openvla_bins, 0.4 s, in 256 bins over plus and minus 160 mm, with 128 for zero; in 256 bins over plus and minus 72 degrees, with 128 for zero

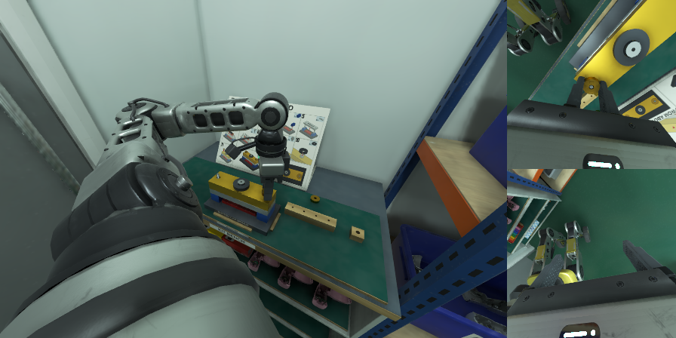R 294 310 -96, 0 82 58, 53 49 -69, 110. L 36 59 449, 0 82 58, -4 -58 82, 27. Base. Head 58 35. Camera 1251, 0 -82 -58

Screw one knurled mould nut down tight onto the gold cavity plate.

128 128 128 128 128 128 255 128 128 128 128 80 94 93 128 128 128 128 128
